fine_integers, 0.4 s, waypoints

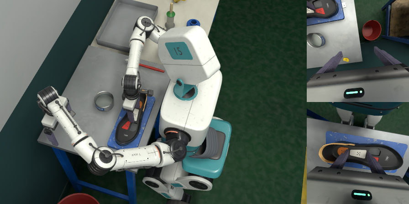R 291 27 37, -5 -1 -100, -2 100 0, 73. L 520 279 191, 0 0 -100, 0 100 0, 128. Base. Camera -22 813 1530, 14 -50 -85, -95 -31 3
29081,2657,3683,305,-30916,84,7281,51998,27915,19131,17,-31413,11,12800,0,0,0

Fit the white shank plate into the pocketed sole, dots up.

29106,2637,3986,310,-30882,6,7981,51998,27895,19148,16,-31415,10,12800,-1,7,4
